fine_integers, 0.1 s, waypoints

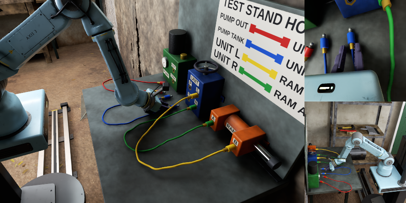R 656 -137 15, 82 -4 -58, -4 -100 0, 22. Base. Camera 372 -734 551, 27 75 -60, 93 -36 -2
65584,-13731,1458,27705,-546,14335,2234,0,0,0

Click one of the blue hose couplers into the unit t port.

65670,-13616,1246,27735,-381,14377,2234,0,-21,0
